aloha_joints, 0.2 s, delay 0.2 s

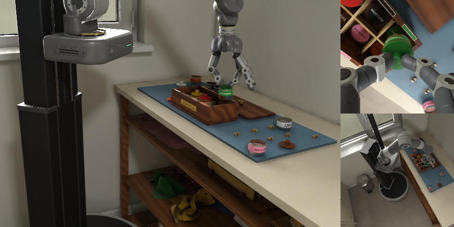R joints -4 36 31 115 -45 41 45, 492 249 158, 5 1 -100, 100 5 5, 9, tips 0 -17 175, 30 98 176, 0 15 177, -30 95 176. Torso joints 886. Base. Camera 737 -1137 516, -30 90 -33, 94 33 4
[-0.076, 0.624, 0.548, 2.009, -0.780, 0.717, 0.784, 0.06, 0.000, -0.017, 0.175, 0.030, 0.098, 0.176, 0.000, 0.015, 0.177, -0.030, 0.095, 0.176, 0.886, 0.000, 0.000, 0.000]

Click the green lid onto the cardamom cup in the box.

[-0.108, 0.673, 0.507, 2.003, -0.805, 0.665, 0.830, 0.00, 0.000, -0.002, 0.168, 0.030, 0.097, 0.176, 0.000, -0.009, 0.166, -0.030, 0.094, 0.177, 0.886, 0.000, 0.000, 0.000]
